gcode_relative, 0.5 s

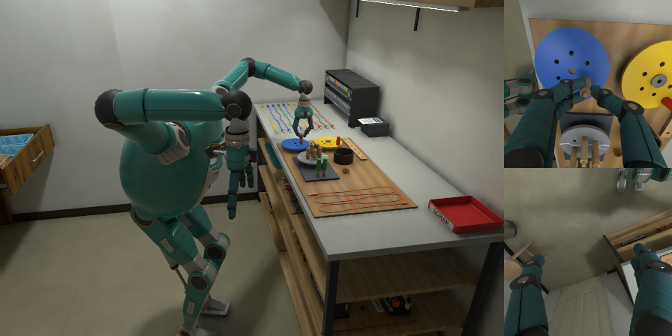R 367 -485 296, 0 0 -100, 0 100 0, 126, tips 0 -75 146, 12 74 147, -12 74 147. L 425 490 87, -1 -1 -100, 94 35 -2, 5, tips 0 11 145, 12 -11 146, -12 -11 146. Base. Camera 592 -1274 785, -21 87 -45, 97 22 -2

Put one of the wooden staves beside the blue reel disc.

T2 G91 G1 X0.0 Y0.0 Z-1.5 A0.0 B0.0 C0.5 S3.8
T2 M100 (thumb) 0.0 10.5 4.5
T2 M100 (index) 0.0 -7.6 3.1
T2 M100 (middle) 0.0 -7.3 2.9
